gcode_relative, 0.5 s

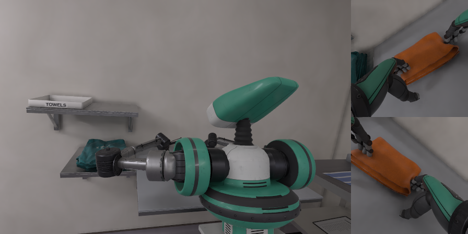R 528 -12 845, -10 9 -99, 99 6 -10, 75, tips 14 2 124, 22 91 125, 4 92 126, -13 92 122, -28 94 108. L 528 172 853, -5 -20 -98, -100 8 4, 75, tips 15 -2 124, 21 -92 126, 4 -92 125, -13 -92 121, -28 -94 108. Base. Camera -509 410 1354, 95 -24 -19, -22 -97 9

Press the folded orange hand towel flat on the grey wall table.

T1 G91 G1 X0.3 Y-0.3 Z-1.7 A0.0 B0.0 C0.0 S74.8
T1 M100 (index) -1.3 0.8 1.0
T2 G91 G1 X-9.8 Y-3.3 Z13.7 A0.0 B0.0 C0.0 S75.4
T2 M100 (ring) 1.2 -0.1 -0.1
